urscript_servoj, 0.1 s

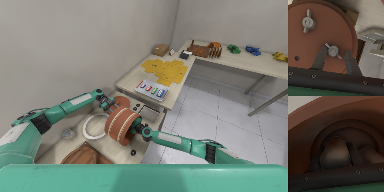R joints 26 20 -77 98 122 23 30, 493 138 124, 64 76 -10, -45 26 -85, 49. L joints 53 42 -76 68 133 -87 78, 536 204 132, -50 -76 -42, 86 -49 -15, 41. Torso joints 700. Base. Head 0 48. Camera 134 2 769, 67 0 -75, 0 -100 0
servoj([0.4492, 0.3529, -1.3415, 1.7059, 2.1377, 0.3949, 0.5322]) # right
rq_move(141) # right
servoj([0.9279, 0.7278, -1.3291, 1.1954, 2.3213, -1.5125, 1.3659]) # left
rq_move(160) # left
set_torso([0.700])
set_base([0.000, 0.000, 0.0000])
set_head([0.0003, 0.8381])

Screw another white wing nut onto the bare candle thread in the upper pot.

servoj([0.4417, 0.3546, -1.3336, 1.7100, 2.1232, 0.3908, 0.5417]) # right
rq_move(164) # right
servoj([0.9120, 0.7419, -1.3292, 1.2170, 2.3159, -1.4983, 1.3631]) # left
rq_move(178) # left
set_base([0.000, 0.000, -0.0004])
